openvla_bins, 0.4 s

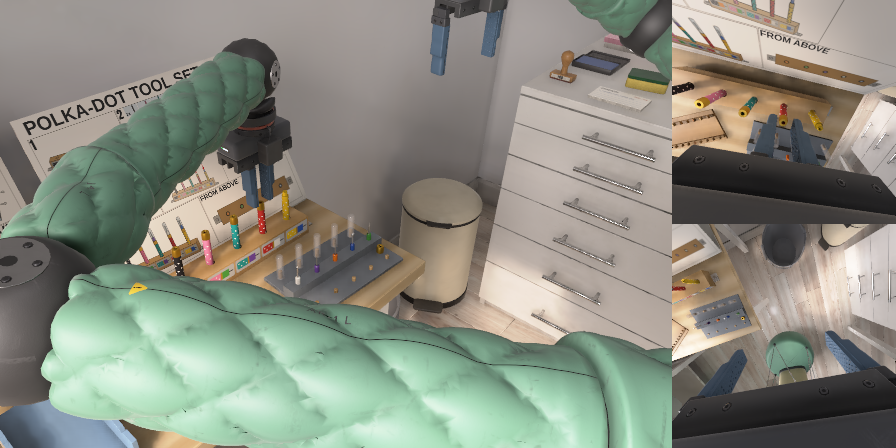R 197 -257 884, 0 81 59, 76 -38 53, 110. L -123 -46 930, 0 81 59, 67 -43 60, 21. Camera 620, 1 -81 -59

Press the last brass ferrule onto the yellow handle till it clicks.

128 128 128 128 128 128 255 175 122 118 128 130 131 48
